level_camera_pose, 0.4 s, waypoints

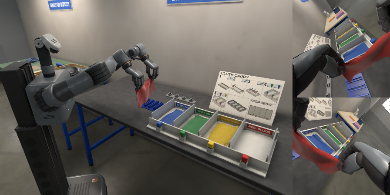R -69 457 1135, 0 100 -1, 88 0 -48, 0, tips 18 43 122, 24 56 124, 6 52 125, -13 49 121. L 24 458 1296, 0 100 0, -87 0 49, 0, tips 17 -39 123, 24 -53 125, 6 -52 123, -13 -48 121. Base. Camera 728, -2 43 90, 100 4 0
R483614534500600499588500452000t500500500i500500500m500500500r500500500 L506615574500600500413500549000t500500500i500500500m500500500r500500500 B500500500

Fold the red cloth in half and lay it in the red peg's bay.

R482614534500600499588500452000t501513495i499489496m500493497r500499500 L506614574500600500413500549000t502484494i499514494m500503498r500499500 B501500351
